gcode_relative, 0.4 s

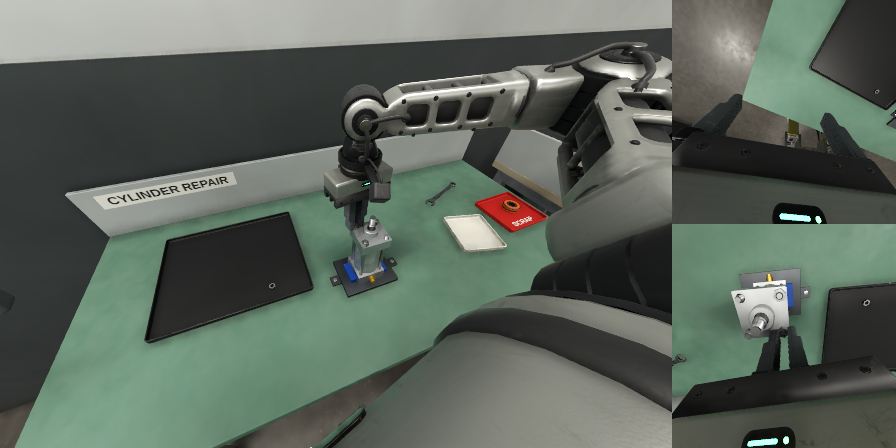R 362 -255 157, -1 0 -100, 8 100 0, 12. L 395 257 253, 0 0 -100, 0 -100 0, 110. Base. Head -33 45. Camera 108 -44 477, 59 -39 -71, -54 -84 0

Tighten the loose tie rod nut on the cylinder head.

T1 G91 G1 X-0.1 Y-1.2 Z-0.1 A0.0 B-0.4 C-19.0 S25.4
